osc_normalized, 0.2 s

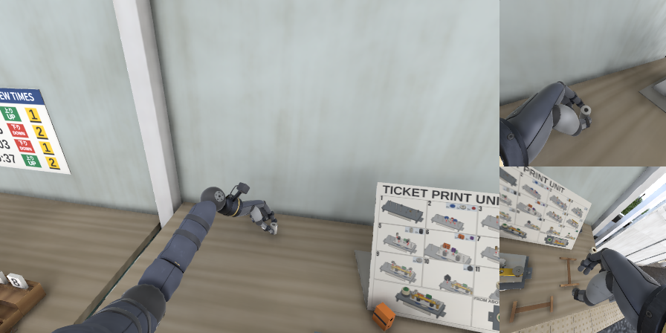R 486 -294 1133, 0 0 -100, 100 -9 0, 36, tips 15 21 125, 23 72 125, 6 73 125, -10 40 66, -21 39 59. L 659 377 888, 14 -69 -71, -98 -20 0, 7, tips 15 -32 124, 15 -62 125, 7 -45 63, -10 -42 56, -22 -42 51. Base. Head 38 26. Camera 135 57 1410, 70 55 -45, 62 -79 -1

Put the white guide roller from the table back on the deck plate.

[0.000, 0.000, 0.000, 0.000, 0.000, 0.000, 0.24, 0.000, 0.000, 0.000, 0.000, 0.000, 0.000, 0.000, 0.000, 0.000, 0.000, 0.000, 0.000, 0.000, 0.000, 0.000, -0.002, 0.001, 0.002, -0.010, 0.001, 0.000, 1.00, 0.000, 0.000, 0.000, 0.000, 0.000, 0.000, 0.000, 0.000, 0.000, 0.000, 0.000, 0.000, 0.000, 0.000, 0.000, 0.000, 0.000, 0.000, 0.000, 0.000]
